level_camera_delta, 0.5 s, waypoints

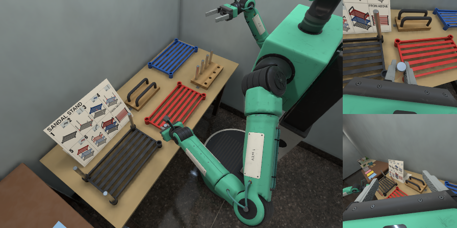R 224 573 1058, -93 15 -34, -30 24 92, 110. L -37 895 547, -43 65 63, 81 -3 58, 19. Base. Camera 1074, 0 82 58, 100 0 0

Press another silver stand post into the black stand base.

R498500500 L457527485498502501481 B500500500
